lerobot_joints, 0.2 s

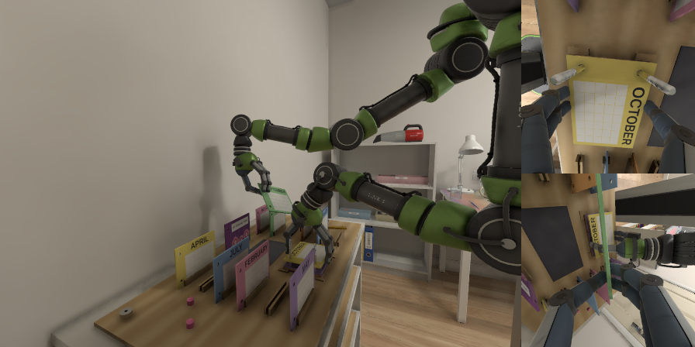R joints -21 52 51 10 -102 -149, 601 65 217, -67 21 -71, -73 -2 69, 0, tips 0 -8 145, 12 7 147, -12 7 146. L joints -24 -8 114 -16 -70 -156, 448 88 45, -1 0 -100, 100 0 -1, 101, tips 0 59 146, 12 -59 147, -12 -59 147. Torso joints 644. Base. Camera 242 731 357, 48 -87 -11, -88 -48 -3
{"right_j1.pos": -21.1, "right_j2.pos": 52.0, "right_j3.pos": 51.1, "right_j4.pos": 10.3, "right_j5.pos": -101.9, "right_j6.pos": -149.4, "right_grip.pos": 0, "right_thumb_x.pos": 0.0, "right_thumb_y.pos": -8.2, "right_thumb_z.pos": 144.8, "right_index_x.pos": 11.5, "right_index_y.pos": 7.2, "right_index_z.pos": 146.7, "right_middle_x.pos": -11.5, "right_middle_y.pos": 7.2, "right_middle_z.pos": 145.7, "left_j1.pos": -24.0, "left_j2.pos": -8.0, "left_j3.pos": 114.5, "left_j4.pos": -15.8, "left_j5.pos": -70.1, "left_j6.pos": -155.5, "left_grip.pos": 80, "left_thumb_x.pos": 0.0, "left_thumb_y.pos": 58.6, "left_thumb_z.pos": 146.0, "left_index_x.pos": 11.5, "left_index_y.pos": -59.1, "left_index_z.pos": 146.9, "left_middle_x.pos": -11.5, "left_middle_y.pos": -59.1, "left_middle_z.pos": 147.1, "t1.pos": 643.8, "forward.pos": 0.0, "left.pos": 0.0, "turn_left.pos": 0.0}

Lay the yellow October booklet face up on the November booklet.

{"right_j1.pos": -21.1, "right_j2.pos": 52.1, "right_j3.pos": 51.1, "right_j4.pos": 10.3, "right_j5.pos": -101.9, "right_j6.pos": -149.5, "right_grip.pos": 0, "right_thumb_x.pos": 0.0, "right_thumb_y.pos": 5.9, "right_thumb_z.pos": 138.4, "right_index_x.pos": 11.5, "right_index_y.pos": -7.1, "right_index_z.pos": 140.1, "right_middle_x.pos": -11.5, "right_middle_y.pos": -4.7, "right_middle_z.pos": 139.9, "left_j1.pos": -24.1, "left_j2.pos": -8.3, "left_j3.pos": 112.8, "left_j4.pos": -16.0, "left_j5.pos": -68.0, "left_j6.pos": -154.8, "left_grip.pos": 69, "left_thumb_x.pos": 0.0, "left_thumb_y.pos": 58.1, "left_thumb_z.pos": 146.0, "left_index_x.pos": 11.5, "left_index_y.pos": -58.6, "left_index_z.pos": 146.9, "left_middle_x.pos": -11.5, "left_middle_y.pos": -58.6, "left_middle_z.pos": 147.1, "t1.pos": 643.9, "forward.pos": 0.0, "left.pos": 0.0, "turn_left.pos": 0.0}
